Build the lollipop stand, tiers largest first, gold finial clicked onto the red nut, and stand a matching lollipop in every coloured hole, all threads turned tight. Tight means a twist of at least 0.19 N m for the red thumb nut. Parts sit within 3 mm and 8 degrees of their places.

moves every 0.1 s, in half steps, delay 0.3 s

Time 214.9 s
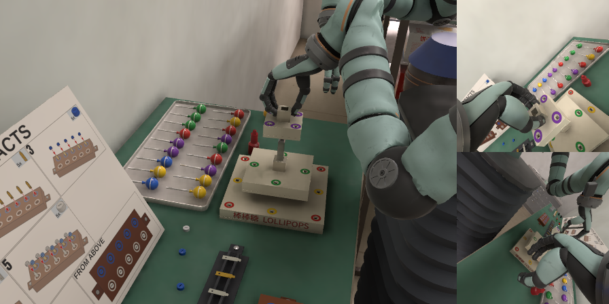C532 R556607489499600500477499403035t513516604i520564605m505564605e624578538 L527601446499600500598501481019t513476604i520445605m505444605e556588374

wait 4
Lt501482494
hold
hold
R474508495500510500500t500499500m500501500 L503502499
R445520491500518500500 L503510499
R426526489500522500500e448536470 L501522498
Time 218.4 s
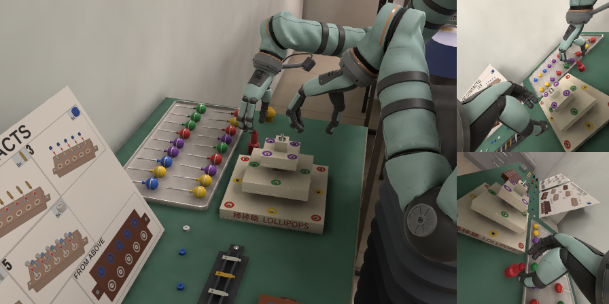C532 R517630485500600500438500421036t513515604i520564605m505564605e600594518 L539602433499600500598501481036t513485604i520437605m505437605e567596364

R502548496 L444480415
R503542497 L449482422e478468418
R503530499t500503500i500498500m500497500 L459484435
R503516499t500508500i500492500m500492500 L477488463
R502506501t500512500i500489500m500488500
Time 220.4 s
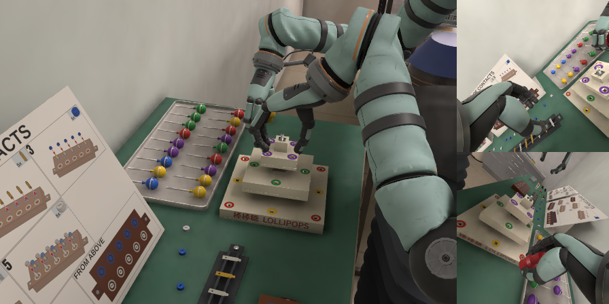C532 R519623476499600501456500410017t513526604i520555605m505555605e593591520 L522597409499600500598501481036t513485604i520437605m505437605e560588340

R520446430498462499500e446484484
R521450428500462500500e443480481
R520458430500464500500e443482476
R517482442498470499500
R513508457498478499500
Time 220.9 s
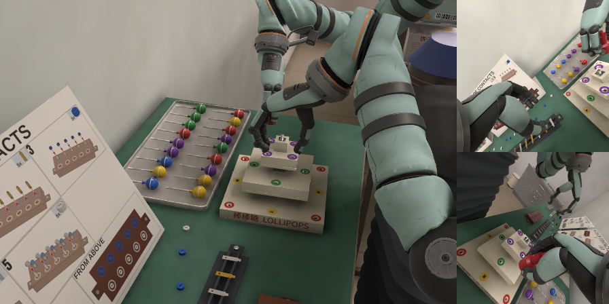C532 R524608457499600500491500400016t513525604i520555605m505554605e579586518 L522597409499600500598501481036t513485604i520437605m505437605e560588340

R508510477t501512497i499493498m500495498 L503496499
hold
hold
Rt501513496
hold
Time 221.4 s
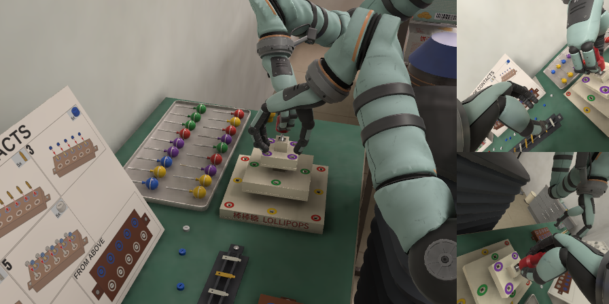C532 R527607446499600500511500401017t513525604i520555605m505554605e573586513 L522597409499600500598501481036t513485604i520437605m505437605e560588340

hold
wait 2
R502500501501498498500
R503506503
R503510503
R502510501
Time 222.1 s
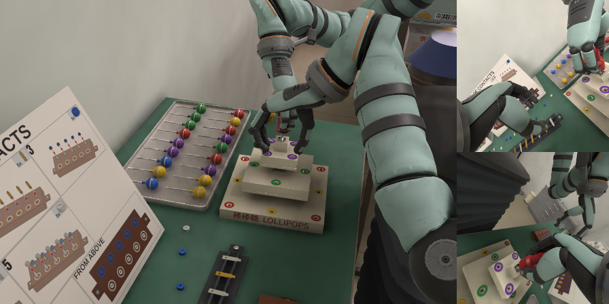C532 R527607446500600500511500401017t513525604i520555605m505554605e574586513 L522597409499600500598501481036t513485604i520437605m505437605e560588340

R503508499
R503506499
hold
hold
R502498501
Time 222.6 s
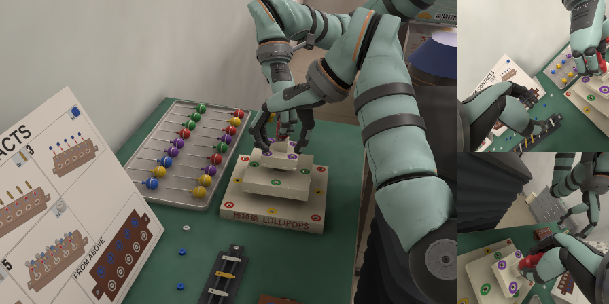C532 R527610446500600500512500401017t513525604i520555605m505554605e574587513 L522597409499600500598501481036t513485604i520437605m505437605e560588340

hold
hold
hold
R503498499500502500500t500506498i500496499m500497499 L498512505506502501500t500506500i500494500m501494500
Rt501500500i500499500m500499500 L494526513513502499500t500511500i500489500m501488500
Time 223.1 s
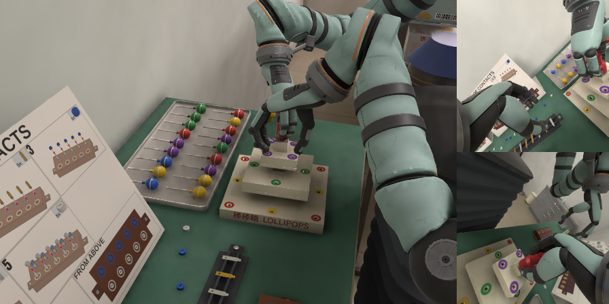C532 R527610446500600500512500401017t513525604i520555605m505555605e575587513 L522597409499600500598501481036t513485604i520437605m505437605e560588340

R503496497500498500500t500499500i500501500m500501500 L493534516517504497500t500516500i500484500m500484500
R503496497500488500500t500499500i500502500m500502500 L493540516519504497500t500517500i500483500m500483500
R503498497500452500500t500499500i500503500m500503500e464480488 L494542519521502496500t500516499i500486499m500485500
R503496499501412503500t500498500i500503500m500503500 L494542519521504496500i500492499
R501496498500394500500t500497500m500503500e422450469 L490544517521504496500
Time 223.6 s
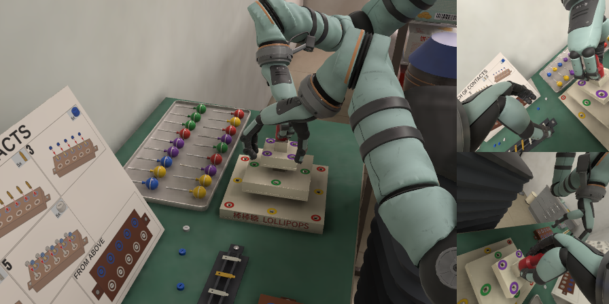C532 R527610446501600500515500401021t512522604i520556605m505556605e574587512 L520605412501599512598502478069t513501605i520419606m505420605e562588335

R501498498500392500500 L490546517521502496500
R501496498500392500500t500498500i500501500 L492544518521502496500
R501494498502392501500t500503500i500498500m500497500e428428459 L494544519521504496500e511502494
R503496499500392500500t500505500i500495500m500495500e430416460 L494544519521504498500e509502495
R504496502500400500500t500505500m500495500e440416462 L494544519521504498500
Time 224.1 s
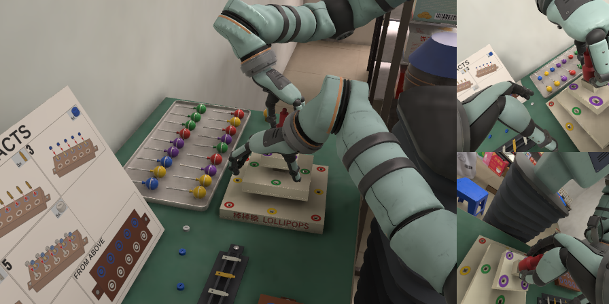C532 R527611446500600500590500455027t512519604i520559605m505560605e555573504 L517618418506595530597502476080t513511603i520412605m506411605e567590332

R501496503500440500500t500501500i500501500m500499500e465444475 L496546518521504496500
R502496501500492500500t500506498i500499499m500499499 L496544518520502496500
R504498502500548500500t501513496i499495498m500495497 L497538516517502497500
R504498502500590500500t501510497i499496499m500496498 L501534513514502498500
R504496502500606500500t502511497i499496499m500496499 L504528511
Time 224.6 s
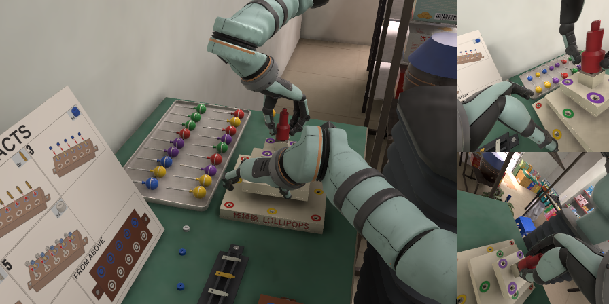C532 R527610445500600500598500522021t513522605i520557605m505556605e543557497 L516629423510588546596503473080t513511603i520412605m506411605e570591332

R505496502500610500500t502513497i499495499 L505520509
R504496502499610502500t503515495i499494498m499495498 L505514504
R504496500499610502500t504517494i499494498m499494497 L504512502
R504496500498612499500t504517494i499493498m499493497 L503512499
R504496500498612499500m500494498e569528557 L503512499
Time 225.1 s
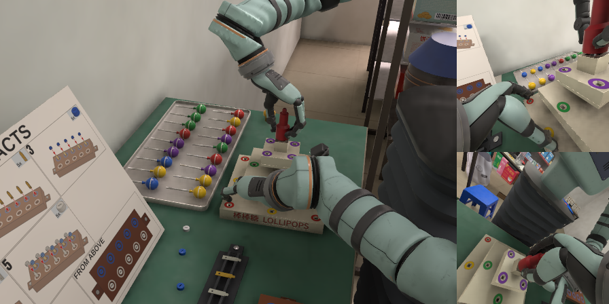C532 R527610446500600501580501440017t511524604i519555605m506554604e551563510 L515638427512584553596504472080t513511603i520412605m506411605e571593334

R504496500500610500500
R503496499499610502500e560530532 Lm499499500
R503496497497610501500 Lt498499500
R503496497497612501500e551552490
R502496496499610502500 Lm498499500
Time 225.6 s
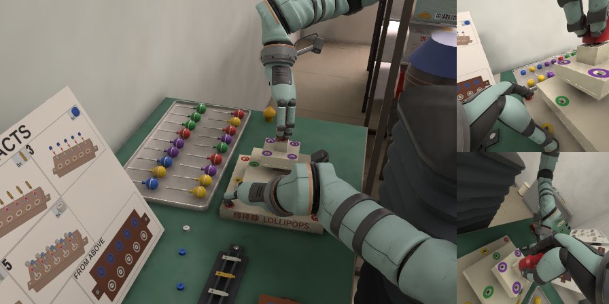C532 R527611446500600502478502403016t512525604i519555604m505554604e571572528 L516641427512584553596504472080t514511603i520412605m507411605e572593335

R500496496499612502500 Lt497498501
R500496496499612502500e532580409 Lm497498501
R500494496499604502500
R500494496499566502500 Lt497498500
L499504497
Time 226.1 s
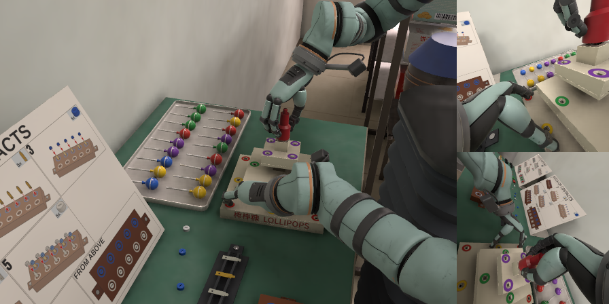C532 R527611446501600500408501461016t512525604i519555604m505554604e579584521 L516641427512584553596504472080t514511603i520412605m506411605e572593335

R498494499502506501500
Lt496498500
Lt495498500m497498499
Rt504513496i500495498m500495498
R500496500497500501500t501504499i500498500m500498500 Lm496498499
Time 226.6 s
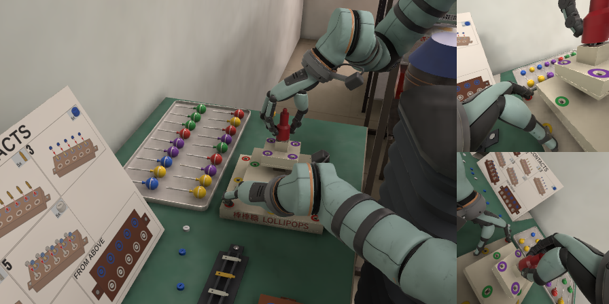C532 R527611446500600500400500499017t511525604i519555604m505554604e584595506 L516641427511584553596505472080t513510603i520412605m506411606e572593335

R502496501497490501500t500499500i500501500m500501500
R503496499500452500500t500499500m500501500 Lt495498500
R500498500500412500500t500498500i500502500m500502500
R500496500498394499500t500498500i500502500m500502500 Lm497498500
R502496501498390499500t500497500i500503500m500503500
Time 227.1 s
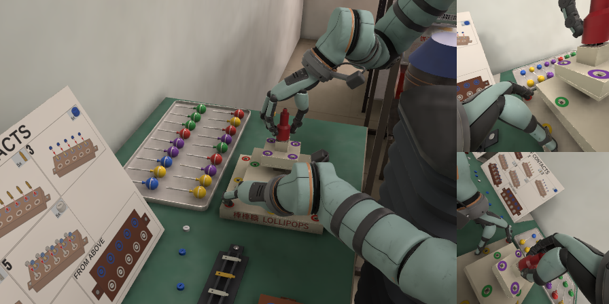C532 R527611446500600500401500490019t512524604i520556605m505555605e584594508 L516640427512584553596504472080t512511603i520412605m505411605e572593335

R500496500498392499500e463428547 Lt495497500m497497500
R498496499498392499500i500499500m500501499
R498494499498392499500e448454499 Lt497497500
R498496499498390499500t500499500 Lt498497501
R499496497498390499500 Lt499497501
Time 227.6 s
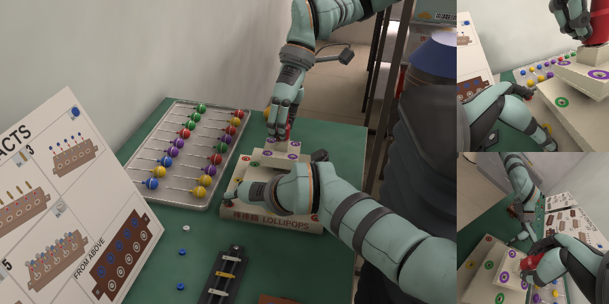C532 R528611446500600501455501411026t512521604i520560605m505559605e575574529 L516640427512584553596504472080t512511603i520412605m505411605e572593335

R499494497499390497500t500498500i500501500m500501501e438480443
R501496498501390498500t501498500i500502500 Lt497497500
R502496496500390500500t501499501 Lt496496500m497496500
R503496499500390500500 Lt496496501
R503498499502390501500t501502500i500499500m500498500
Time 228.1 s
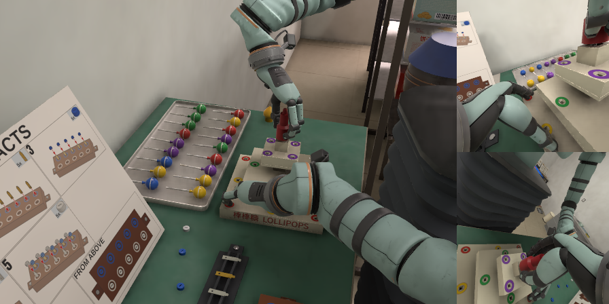C532 R527610446500600500555500416027t512519604i520558605m505560605e559565522 L516640427512584553596504472080t513511603i520412605m505411605e572593335

R501498498502390501500t500505500i500497500m500496500 Lt496496501
R500498500502398501500t500505500m500496500
R500498500502438501500t500499500i500497500m500496500 Lt497496501
R501498498502488501500t500499500i500497501 Lt498496500
R503498499500546500500t499501499i500499500m501500500
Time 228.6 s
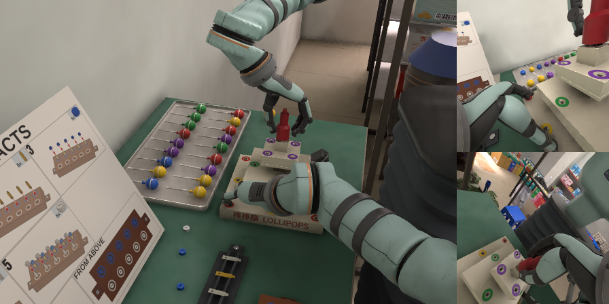C532 R527610446500600500600500505024t513520604i520558605m505557605e544557503 L516640427512584553596504472080t513511603i520412605m505411606e571593335

R502498501500588500500t500508498m500498499 Lt497495500
R501498503500606500500t501516496i500496498m500494498e539534566 Lt495495500
R501498503500610500500t502522494i499492498m499491497 Lt495495501
R502498501500610500500i499493498 Lt496494501
R502498501498610499500t504520494m500491496 Lt497493501m497496499
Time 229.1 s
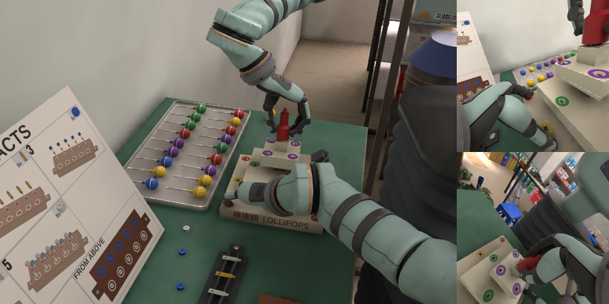C532 R527610446499600500594501467019t511522604i520555605m505554605e547559508 L516640427512584553596504472080t514509603i520412605m506410606e571593335

R502498501498610499500t504519494 Lt498492502
R502498501500610500500e566524558 Lt497493501
R502498501500610500500i499493498 Lt497494501
R502498501498610499500e559524535 Lt497495500
R504498502497610501500 Lt497496500
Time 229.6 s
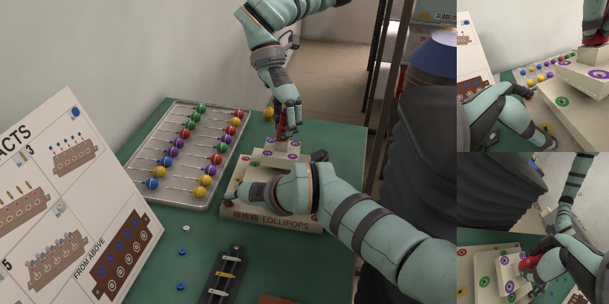C532 R527610446500600501519501402017t512524604i520554605m505555605e563566526 L516640427513584553596503472080t514508603i520412605m506410605e571593335

R503498499499610502500e546552495 Lt496497500
R503498499500610500500
R503498499500610500500e532576444
R503498499499612502500
R503496499501604503500 Lm496497499
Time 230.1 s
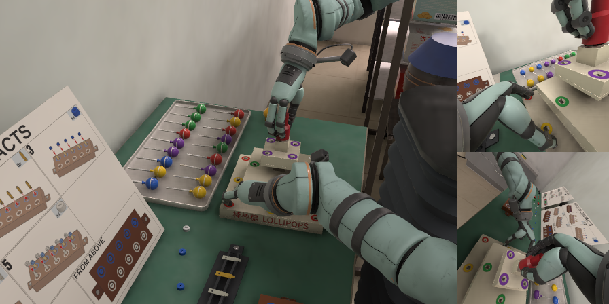C532 R527611446501600501432501427017t512525604i520555605m506555605e574573529 L516640427513584553596504472080t514507603i520412605m506410605e571593335

R503496499502564501500
R503496499502524501500
hold
R502496501t501516494i499491497m499489495
hold
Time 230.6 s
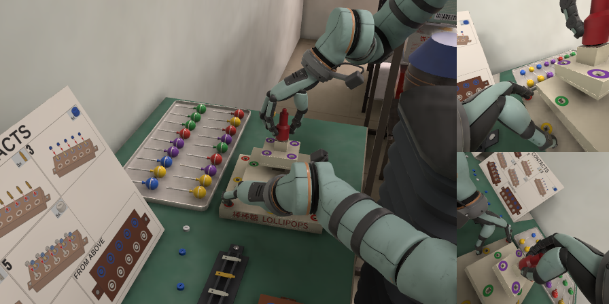C532 R527611446501600500400501498017t513526604i520555605m506555605e581592510 L516640427513584553596503472080t514507603i520412605m506410605e571593335

hold
Lm496498500
hold
hold
hold
hold
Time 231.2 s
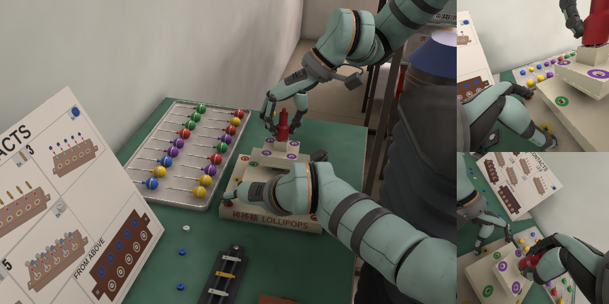C532 R527611446500600500400500499017t513526604i520555605m505555605e581593509 L516640427513584553596504472080t514507603i520412605m505410605e571593335

hold
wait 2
Lm497499500
hold
hold
R501496498500498500500t500510497i499494499m500493498
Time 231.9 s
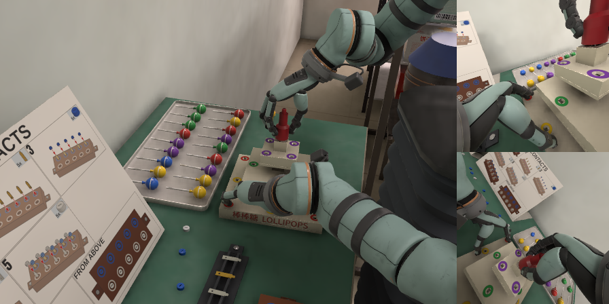C532 R527611446500600500400500499017t513526604i520555605m505555605e581593509 L516640427512584553596504472080t514507603i520412605m505410605e571593335

R500496500500490500500t500502500i500499500m500498500
R500498500498452499500t500499500i500501500m500501500
R501498498498412499500t500499500i500501500m500501500
R500498500500394500500t500499500i500502500m500502500
R499498502498390499500t500498500i500503500m500502500
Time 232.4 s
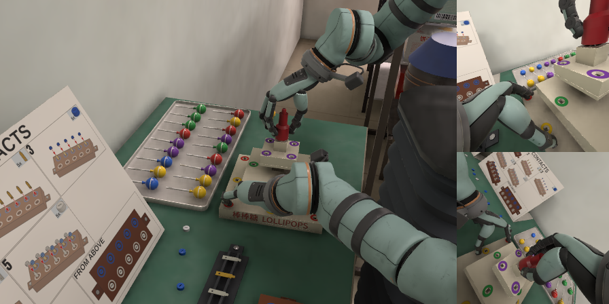C532 R527611446500600500400500490018t513524604i520556605m505556605e579588515 L516640427512584553596504472080t514507603i520412605m505410605e571593335

R499496502498390499500t500497500i500503500m500503500
R500494500498392499500t500498500i500501500e459438519 Lm498500500
R498494499498392499500t500497500m500501500
R499496497498390499500i500501500
R501496498498390499500t500497500e444482455
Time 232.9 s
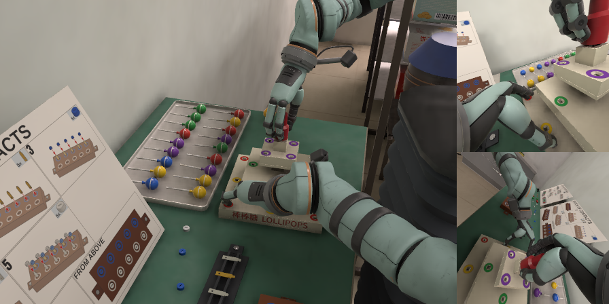C532 R527611446500600502455501411025t513522604i520559605m505560605e570567531 L515640427512584553596504472080t514507603i520412605m505410605e571593335

R501496498499390497500
R502496496501390498500
R502496496500390500500 Lm498501500
R501496498500390500500 Lt495498500
R503496499500390500500t500502500i500498500m501497500
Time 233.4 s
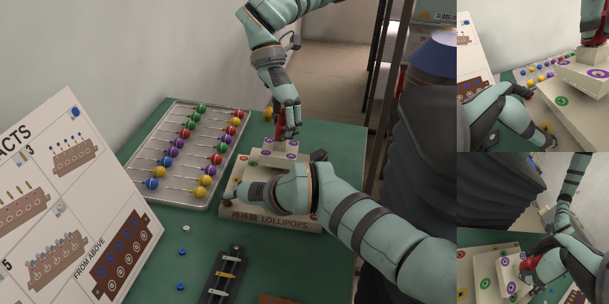C532 R527611446500600500545500411029t513519604i520560605m505560605e558562522 L515640427512584553596504472080t514507603i520412605m505410605e571593335

R503498499502388501500t500504500i500496500m501495500
R501498498502396501500i500496500m500495500 Lm499501501
R501496498503438499500t500499500i500496500m500496500
R503496499503488499500t499502500i499500500m500499500 Lm499502501
R502498501502544501500t500509498i499498499m500497498
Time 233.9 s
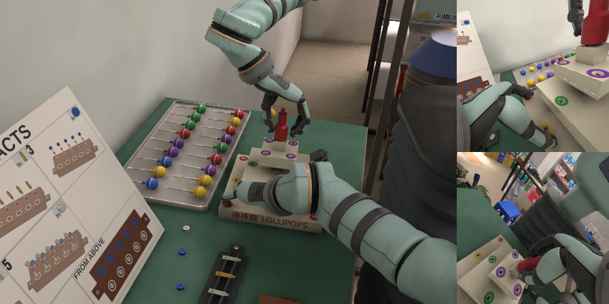C532 R527611446500600499600500495026t513519604i520558605m506558605e543555503 L515640427512584553596504472080t514507603i520412605m505410605e571593335

R502498501499588502500t501516496i499495498m499495497
R502498501500606500500t502519494i499493498m499493497e540534568
R503498503500610500500
R504498502500610500500t503519495i499493499m500493498
R504498502500610500500t504518495i499492498
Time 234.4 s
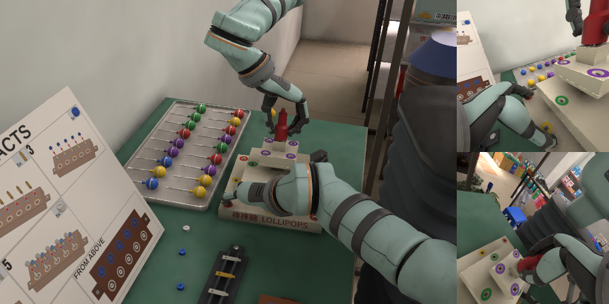C532 R527610446500600500599500487019t512522604i520554604m505553604e544555504 L515640427512584553596504472080t515507603i520412605m506410605e572593335

R504496502500610500500t505518495
R504498502499610502500 Lm497502500
R504498502499610502500
R504498500498608499500e553522537
R505498498498608499500 Lt494497500
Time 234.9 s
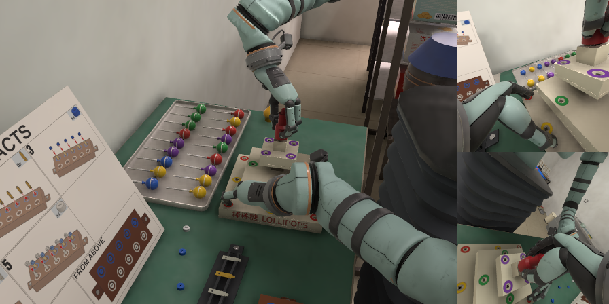C532 R526611446500600501538501408017t510523604i520554605m505553604e558562523 L515640427512584553596504472080t515507603i520412605m506410605e572593335

R505498498500610500500t506516495e544552496 Lt494497500
R505498498499610502500
R504498495499610502500
R504498495500612500500 Lt494497500
R502496495502604501500
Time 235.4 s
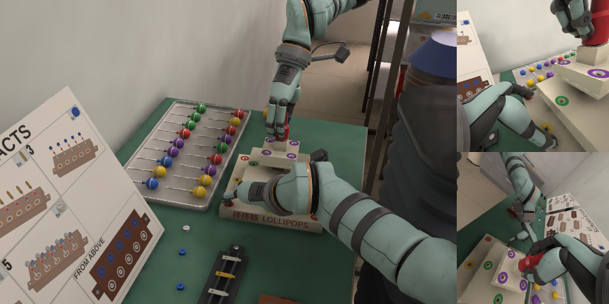C532 R527611446501600501440501420017t511524604i520555605m505553605e572569530 L516640427512584553596504472080t515508603i520412605m506410605e571593335

R502496495501564503500
hold
R502496496500504500500
hold
Rt504515495
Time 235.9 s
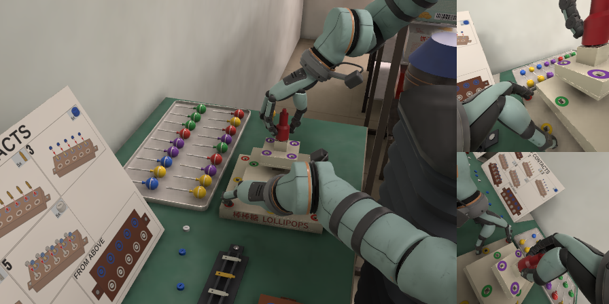C532 R527611446500600499400500499017t512524604i520555605m505552605e578589513 L516640427512584553596503472080t514508603i520412605m505411605e571593335

hold
hold
Lm498501501
hold
hold
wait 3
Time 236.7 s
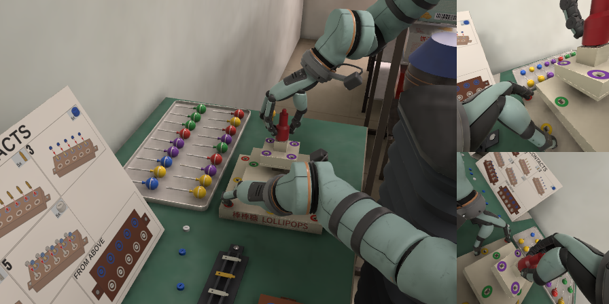C532 R527611446500600499400500499017t512524604i520555605m505552605e578589512 L515640427512584553596503472080t513508603i520412605m505411606e571593335

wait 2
Lm498500500
hold
Rt503510497i499493498m500495498
R501496498500498500500t501503499i500498499m500499499
R501498498500486500500t500499500i500501500m500501500
R502498496501448498500t500499500i500501500m500502500
R503498497501410498500t500498500i500502500m500502500
R502498501500394500500t500498500i500502500m500502500
R502498501498390499500t501503501
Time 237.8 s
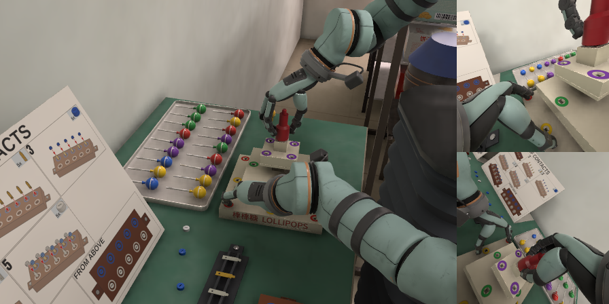C532 R527611446500600500402500481020t512522604i520557605m505554605e576584518 L515640427513584553596503472080t514507603i520412605m505410605e571593335

R503496499498390499500t501505500i500498500m501498500e468426536 Lm498500499
R498494499497402501500t502513497i499494499m500494498
R499494497498444499500t502518494i499491498m500490497
R501494498498496499500
R503496497501550498500t500515495 Lm498501501
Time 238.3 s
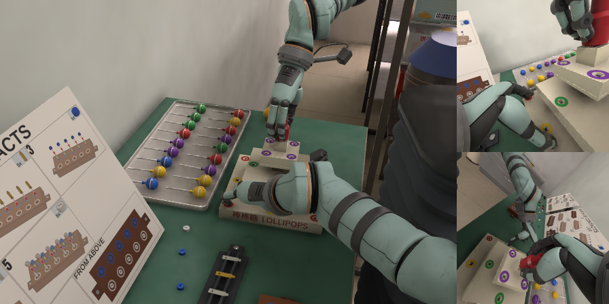C532 R527611446500600501456501410020t512524604i520557605m505556605e570566531 L515640427513584553596503472080t513508603i520412605m505410605e571593335

R505498498501590498500t500512497i499494499m500494498e529550489
R503496497500606500500t501512496m500493497
R501496498501610503500t503515495i499493498m500491496
R501496498501612503500t504516495m500490496e523588420
R501496498501612503500i499492498
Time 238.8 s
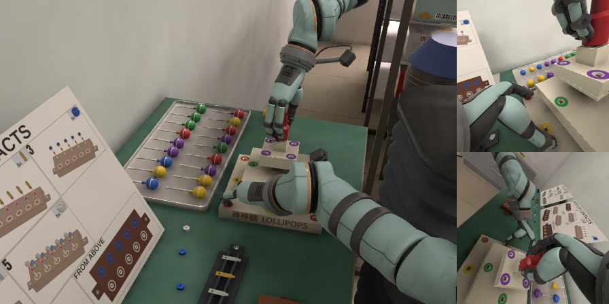C532 R527611446501600500431501428017t511526604i520556605m505555605e571567531 L515640427513584553596503472080t514507603i520412605m505410605e571593335

R499496497502612501500i499493498
R501496498502600501500t502511497i499495499m500494498
R501496498502558501500t500504499i500499500m500499500
R501496498502508501500t499500500i500501500m500501500
R500496500501452503500t500499500i500502500m500501500
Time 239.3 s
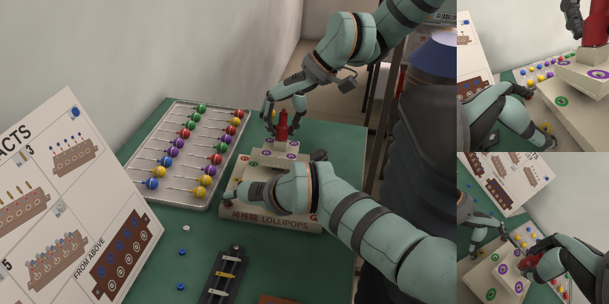C532 R527611446501600499403501523016t512525604i520555605m505554605e578591507 L515640427513584553596503472080t514507603i520412605m505410605e571593335

R501496503501410503500t501498500i500502500m500502500
R500498504500394500500t501498500i500502500m500502500 Lt495498500m498502501
R501498503499390497500t500497500i500503500m500503500
R503496499499388497500t500497500i500502500
R501496498498388499500t500503500i500496500m500496500
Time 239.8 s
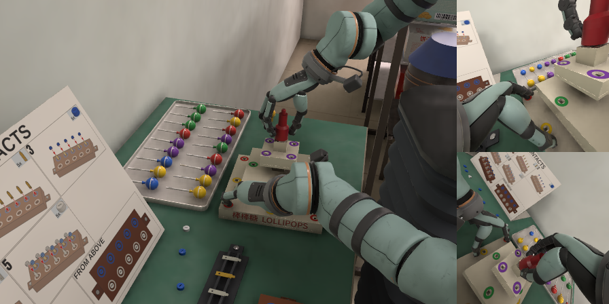C532 R527611446500600500400500493022t512523604i520558605m505558606e576588512 L515640427512584553596503472080t514507603i520412605m505410605e571593335

R500496500498390499500
R497494501498404499500i500495500m500495500
R496494498496446500500t501502500i499500500m500498499 Lm498502500
R499494497498496499500t501509498i499498499m500496498
R503498499501548498500t500517494i499494498m500494497e518526499
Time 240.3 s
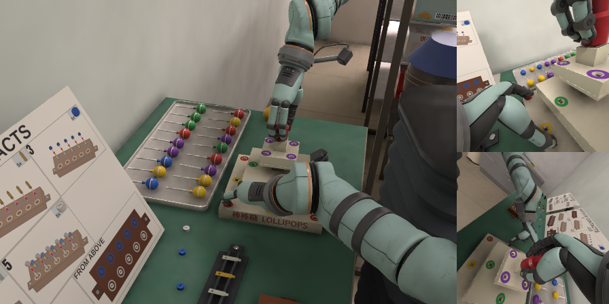C532 R527611446500600501463501407019t513524605i520556605m505557606e566559533 L515640427512584553596504472080t514507603i520412605m505410606e571593335

R503500499501588498500t499512496i499496499m500495498
R503496499500606500500t500511496i499496499m500494498 Lm499502500
R501496498501612503500t502513496i499495499m499492497
R499496497501612503500t502515495i499493498m499490496e516592426
R498496499501612503500t502516494
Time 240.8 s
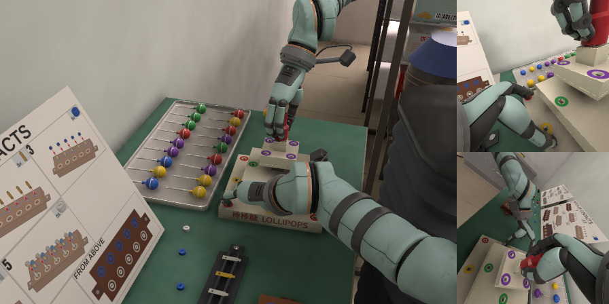C532 R527611446502600500431501428017t512526604i520555605m506557605e569564532 L515640427512584553596503472080t514507603i520412605m505410605e571593335

R500496500502612501500t502518494i499491498m500489497
R500496500502600501500
R502496501504558502500 Lm498502501
R504496502504520502500t501517494i499493497m500491496
Rt501513496i499494498m500492497
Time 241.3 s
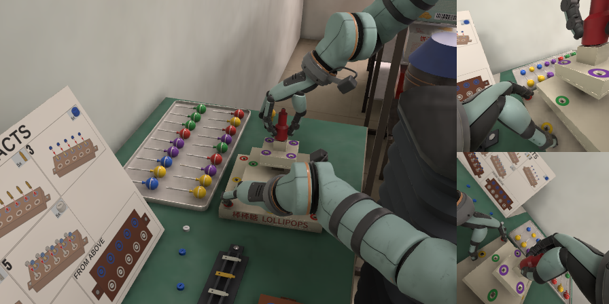C532 R527611446501600498405501532016t513526604i520554605m505556605e578594502 L515640427512584553596503472080t515507603i520412605m506410605e571593335

Rt500510497i499496499m500494498 Lt493497500
Rt500509497
hold
Rt500508498i499496499m499494498
Lm497502501
